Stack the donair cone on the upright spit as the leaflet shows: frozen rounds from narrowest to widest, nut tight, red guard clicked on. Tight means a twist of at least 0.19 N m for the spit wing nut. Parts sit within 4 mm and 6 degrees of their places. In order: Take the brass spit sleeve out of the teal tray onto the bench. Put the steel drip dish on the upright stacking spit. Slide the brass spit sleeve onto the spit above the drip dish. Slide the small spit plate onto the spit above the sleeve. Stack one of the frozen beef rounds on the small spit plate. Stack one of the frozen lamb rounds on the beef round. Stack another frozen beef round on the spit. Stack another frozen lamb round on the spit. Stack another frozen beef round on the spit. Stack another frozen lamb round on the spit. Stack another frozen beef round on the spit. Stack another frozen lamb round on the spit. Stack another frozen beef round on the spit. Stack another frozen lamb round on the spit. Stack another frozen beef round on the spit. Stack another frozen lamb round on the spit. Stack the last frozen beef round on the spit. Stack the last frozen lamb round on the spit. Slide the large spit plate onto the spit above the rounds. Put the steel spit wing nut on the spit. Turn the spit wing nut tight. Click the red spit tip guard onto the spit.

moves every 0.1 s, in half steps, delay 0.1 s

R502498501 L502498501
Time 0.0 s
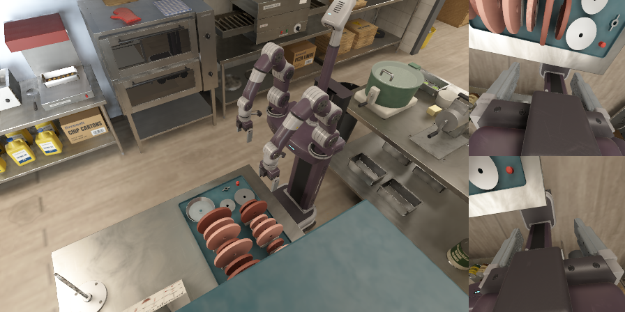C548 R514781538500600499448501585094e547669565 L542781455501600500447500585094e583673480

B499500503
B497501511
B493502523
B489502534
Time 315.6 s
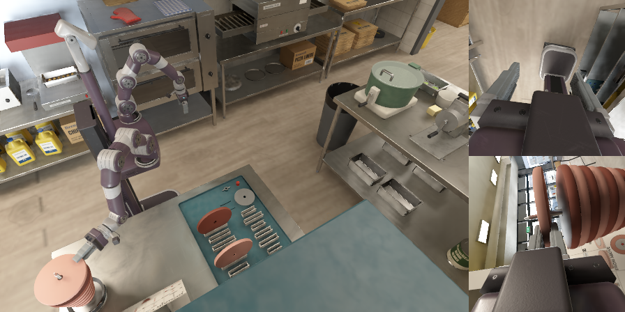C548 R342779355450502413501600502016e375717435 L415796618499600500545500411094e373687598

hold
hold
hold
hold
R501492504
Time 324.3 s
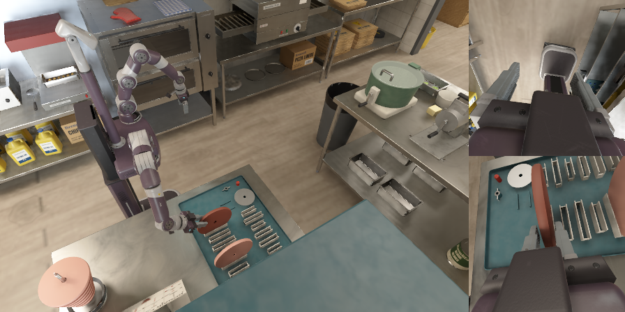C548 R464811418566565538550500413030e408721436 L415796619499600500545500411094e373687598

R498498500500500498470
hold
R498498500500500500500
hold
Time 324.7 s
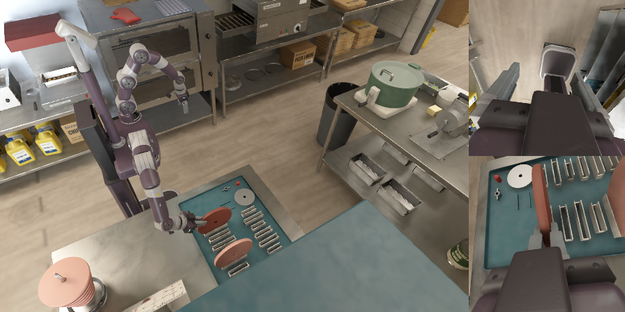C548 R464811418567564538549499413016e408721436 L415796618499600500545500411094e373687598

R499492502
R499462502
R498426500
R498400500
R498386500
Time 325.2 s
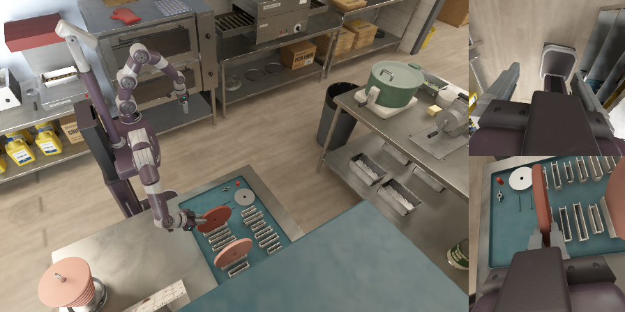C548 R464802418566565537549500413016e406712440 L415796618499600500545500411094e373687598

R498382499
R500386498
R500386498
R500388498501502496500
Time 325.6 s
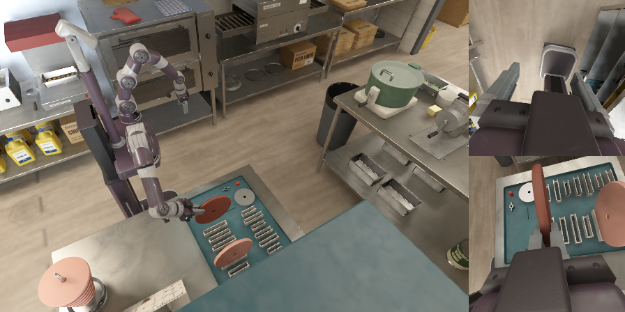C548 R464778418566565538550500413016e403700448 L415796618499600500545500411094e373687598

R494396491498506490500
R486408485494510483500
R476440477490514476500
R470474473486516471500
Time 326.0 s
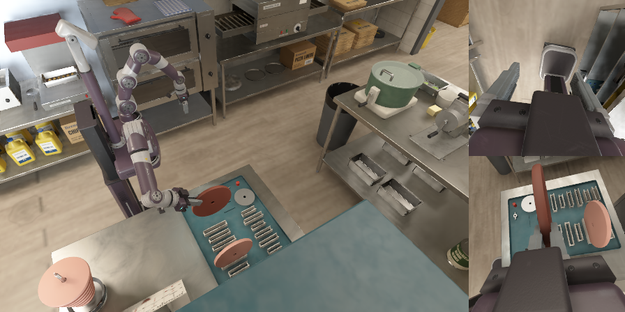C548 R462757415573561531544492411016e397693455 L415796619499600500545500411094e373687598

R469488469484516471500
R469490469485516473500
R467490469483518473500
R465488470481520474500
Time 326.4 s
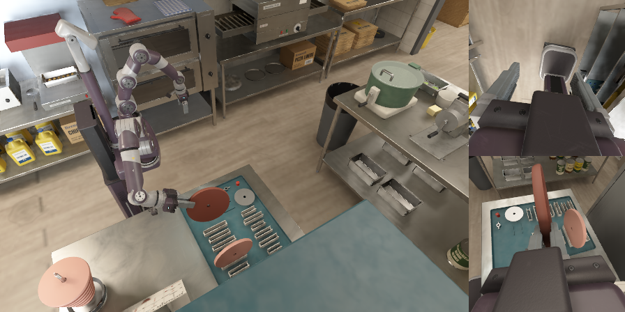C548 R455755408588546513528473408016e391692456 L415796618499600500545500411094e373687598

R464488472481520476500
R464490472480518478500
R463490470478520479500
R463490468479522481500
